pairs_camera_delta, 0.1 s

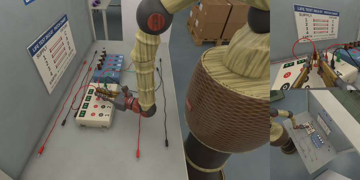R -188 16 888, -89 -25 38, 45 -60 65, 11. Base. Camera 730, 0 -73 -68

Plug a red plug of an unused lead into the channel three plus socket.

position x=-1 y=+2 z=+4 rotation rx=+0.0 ry=-0.2 rz=+0.2 grip=-11 | base forward=+0 left=+0 turn_left=+0.0
